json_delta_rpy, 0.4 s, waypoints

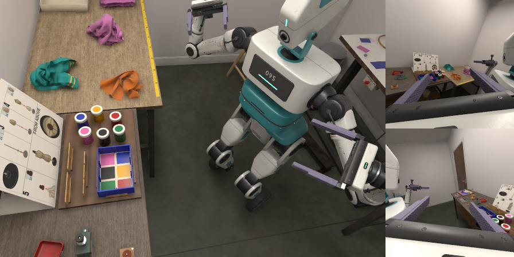R 250 -277 427, 63 77 -7, 72 -61 -32, 128. L 352 296 424, 39 -92 -7, -83 -39 40, 128. Base. Camera 930 412 1042, -43 -43 -79, -79 60 10

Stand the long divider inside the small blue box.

{"right": {"position": {"x": -0.8, "y": 1.2, "z": 0.4}, "rotation": {"roll": 0.0, "pitch": 0.0, "yaw": -0.1}}, "left": {"position": {"x": -1.3, "y": 0.0, "z": 0.2}}, "base": {"forward": 8.4, "left": 0.7, "turn_left": 12.7}}
